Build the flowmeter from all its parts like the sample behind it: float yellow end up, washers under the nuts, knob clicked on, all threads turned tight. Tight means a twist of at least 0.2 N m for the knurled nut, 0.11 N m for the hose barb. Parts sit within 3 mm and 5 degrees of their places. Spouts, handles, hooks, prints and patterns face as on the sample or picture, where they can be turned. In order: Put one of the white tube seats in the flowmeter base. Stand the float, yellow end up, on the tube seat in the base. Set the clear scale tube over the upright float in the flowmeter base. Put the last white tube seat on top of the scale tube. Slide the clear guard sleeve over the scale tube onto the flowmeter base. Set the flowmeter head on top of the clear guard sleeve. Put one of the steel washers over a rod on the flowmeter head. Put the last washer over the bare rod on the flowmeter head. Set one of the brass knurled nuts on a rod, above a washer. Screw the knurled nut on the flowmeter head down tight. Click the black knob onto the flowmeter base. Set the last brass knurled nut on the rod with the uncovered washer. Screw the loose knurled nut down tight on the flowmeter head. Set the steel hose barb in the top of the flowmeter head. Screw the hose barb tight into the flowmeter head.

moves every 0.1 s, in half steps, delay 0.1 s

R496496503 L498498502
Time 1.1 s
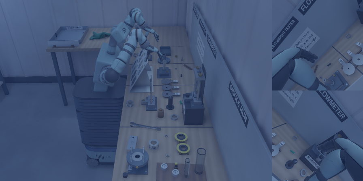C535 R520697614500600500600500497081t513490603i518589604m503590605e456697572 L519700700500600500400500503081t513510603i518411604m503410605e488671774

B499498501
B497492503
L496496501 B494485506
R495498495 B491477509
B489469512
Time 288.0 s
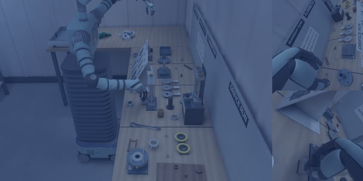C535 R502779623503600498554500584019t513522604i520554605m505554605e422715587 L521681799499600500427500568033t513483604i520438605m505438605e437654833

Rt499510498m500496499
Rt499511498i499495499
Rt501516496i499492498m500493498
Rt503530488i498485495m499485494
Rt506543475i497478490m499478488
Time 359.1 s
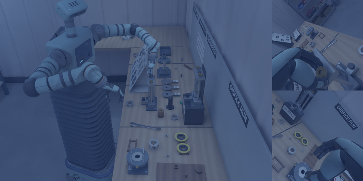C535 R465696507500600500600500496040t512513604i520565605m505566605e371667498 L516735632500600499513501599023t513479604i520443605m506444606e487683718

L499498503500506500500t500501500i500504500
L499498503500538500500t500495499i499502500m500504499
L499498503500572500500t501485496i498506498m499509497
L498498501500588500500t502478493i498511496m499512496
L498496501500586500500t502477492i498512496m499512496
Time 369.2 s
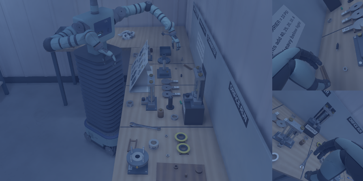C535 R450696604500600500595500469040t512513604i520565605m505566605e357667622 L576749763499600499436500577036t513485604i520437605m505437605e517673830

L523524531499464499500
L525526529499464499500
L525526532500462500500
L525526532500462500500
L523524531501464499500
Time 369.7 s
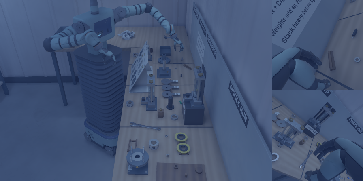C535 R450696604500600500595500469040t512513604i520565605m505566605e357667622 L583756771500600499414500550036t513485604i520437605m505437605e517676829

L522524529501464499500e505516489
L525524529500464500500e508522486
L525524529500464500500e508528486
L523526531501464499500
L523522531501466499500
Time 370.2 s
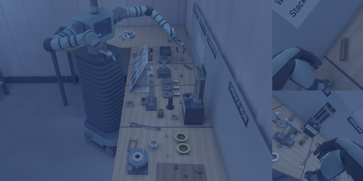C535 R450696604500600500595500469040t512513604i520565605m505566605e357667622 L590764779500600499402500518036t513485604i520437605m505437605e519682827

L522524529500466500500
L516522524500470500500
L512520517501474499500
L509522511501476499500
L504522507500478500500
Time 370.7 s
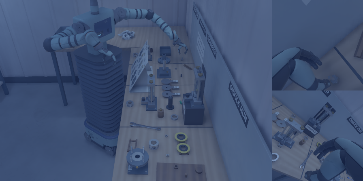C535 R450696604500600500595500469040t512513604i520565605m505566605e357667622 L595771785500600500401500489036t513485604i520437605m505437605e520689822

L502516504500484500500
L499510501501490499500
L499502501501494499500
L497498500
hold
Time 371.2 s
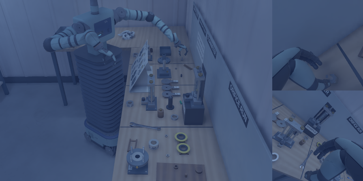C535 R450696604500600500595500469040t512513604i520565605m505566605e357667622 L596775786500600500403500478036t513485604i520437605m505437605e521694819

hold
L499498501500504500500
L499500501500510500500
L497500503500516500500
L497502503500520500500
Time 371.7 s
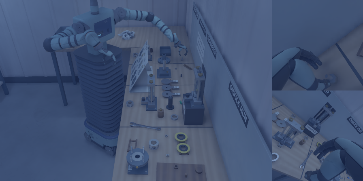C535 R450696604500600500595500469040t512513604i520565605m505566605e357667622 L596776786500600500401500483036t513485604i520437605m505437605e520694819

L497504503500526500500
L497504503500532500500
L497506503500534500500
L497508503499530501500
L497512500499524501500
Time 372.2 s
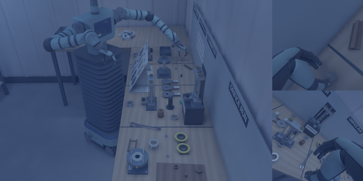C535 R450696604500600500595500469040t512513604i520565605m505566605e357667622 L596778787500600500401500510036t513485604i520437605m505437605e520693821

L497516500499516499500
L497526500499508499500
L499534501500502500500
L499528501
L497516500
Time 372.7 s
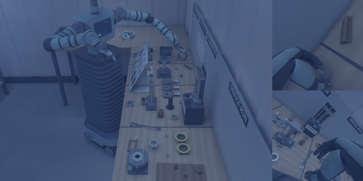C535 R450696604500600500595500469040t512513604i520565605m505566605e357667622 L596785787500600500402500520036t513485604i520437605m505437605e520697819

L497506500
hold
hold
Lt499497500i500503500m500502500
Lt499495500i500505500m500504500
Lt500495500i500505500m500504500
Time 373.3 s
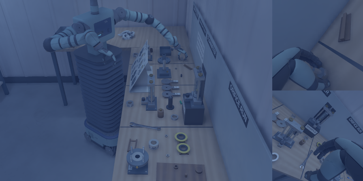C535 R450696604500600500595500469040t512513604i520565605m505566605e357667622 L595787787500600500402500520034t513484604i520438605m505437605e520699817

Lt500496500i500505500m500504500
Lt500496500i500505500m500504500
Li500505500m500504500
Lt500496500i500505500m500504500
Lt500496500i500505500m500504500
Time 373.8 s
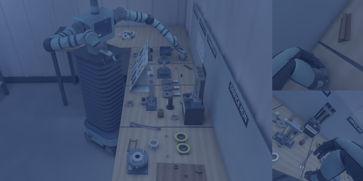C535 R450696604500600500595500469040t512513604i520565605m505566605e357667622 L595787787500600500402500520021t513478604i520445605m505444605e520699817

Lt500501500i500501500m500504500
Lm500505500
Lt501496499i500503499m500501500
Lt501490498i499505499m500501499
Lt501486496i499507498m500502498
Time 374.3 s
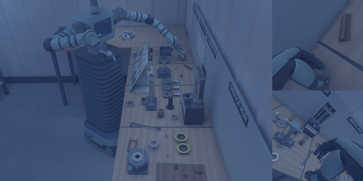C535 R450696604500600500595500469040t512513604i520565605m505566605e357667622 L596787787500600500402500520019t513479605i520448605m505447605e520699817

Lt501487497m500503498
Li499507498m500504498
hold
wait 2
L499496501
L499486501
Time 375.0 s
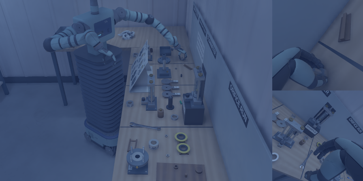C535 R450696604500600500595500469040t512513604i520565605m505566605e357667622 L595787787500600500402500520017t512477604i520448606m506447605e520699817

L497474500e503478506
L491456492
L483440481
L468438461500498500500
L455440443
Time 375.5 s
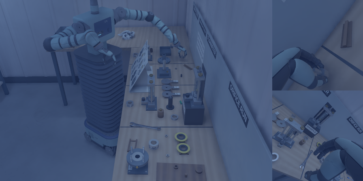C535 R450696604500600500595500469040t512513604i520565605m505566605e356667622 L594779785500600500402500520017t512477604i520448606m506446605e520692821

L448442433500498500500
L446442429
L445442428
L445442428499498501500
L446442429
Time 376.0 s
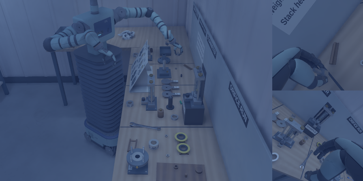C535 R450696604500600500595500469040t512513604i520565605m505566605e357667622 L581763766501600500402501519017t512477604i520448606m506446605e519685825

L445442428
L445444428501498501500e518488470
L446444429
L446442429
L446442429499498501500
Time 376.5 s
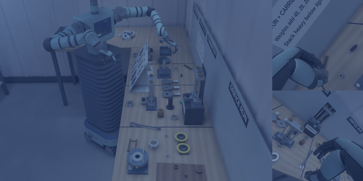C535 R450696604500600500595500469040t512513604i520565605m505566605e357667622 L566748746500600500401500516017t512477604i520448606m506446605e523682819

L446442429
L446442432500498500500
L446444432
L448444430
L453450439500498500500
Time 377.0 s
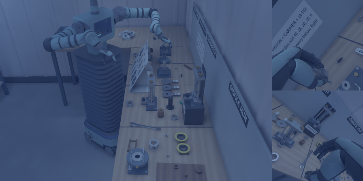C535 R450696604500600500595500469040t512513604i520565605m505566605e357667622 L551733727500600500401500515017t512477604i520448606m506446605e528681805

L461458451
L472470468
L484480482
L493490493
hold
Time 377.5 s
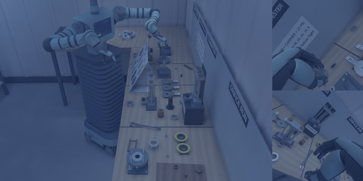C535 R450696604500600500595500469040t512513604i520565605m505566605e356667622 L542723714501600500401500514017t512477604i520448606m506446605e531678792

hold
hold
hold
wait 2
L502498504
hold
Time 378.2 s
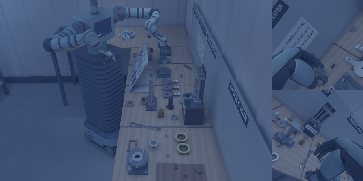C535 R450696604500600500595500469040t512513604i520565605m505566605e356667622 L542723714500600500401500514017t512477604i520448606m506446605e531678792

hold
L497496503
hold
B501498501
B503492503
B506483507
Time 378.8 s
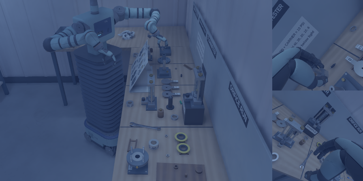C535 R450696604500600500595500469040t512513604i520565605m505566605e356667622 L542723714500600500401500514017t512477604i520448606m506446605e531678792

Lt503489497i499508497 B509474511
B512465515
B515457518
B517451520
B519447522
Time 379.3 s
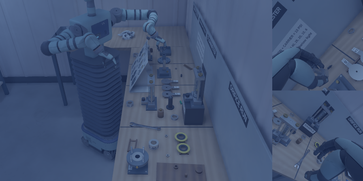C535 R451695590500600500597500474040t512513604i520565605m505566605e357667603 L539723705500600500400500509017t513477604i521448605m506447605e523678781

Lt501491498i498507498m500502500 B521442524
L500498503t501492498i498506498 B523439525
B523438526
B523437527
B523437526
